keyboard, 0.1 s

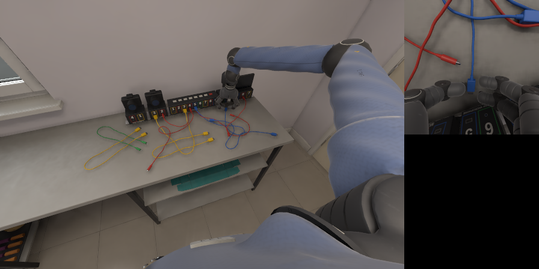R 163 694 843, 0 99 13, -99 -2 17, 20, tips 0 -22 158, 15 21 160, -15 21 160. Base. Head -19 49. Camera 722, 0 76 65, 100 0 0

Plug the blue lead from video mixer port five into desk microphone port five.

> f7 x1
